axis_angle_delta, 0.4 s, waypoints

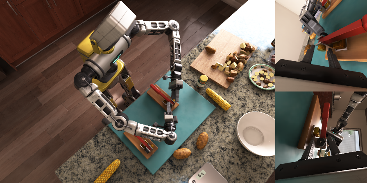R 484 -3 73, -51 83 -23, -32 6 95, 40. L 491 57 71, 48 -82 -31, -43 9 -90, 40. Base. Camera 615 -450 1191, -28 34 -90, 82 57 -4

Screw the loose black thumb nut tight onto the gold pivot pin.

right position: -0.1 0.0 0.1; rotation: -0.20 -0.98 0.00 25.0; gripper: 3.3
left position: 0.0 0.0 -0.1; rotation: 0.20 0.98 0.00 20.7; gripper: 3.3
base: 0.0 0.0 0.0
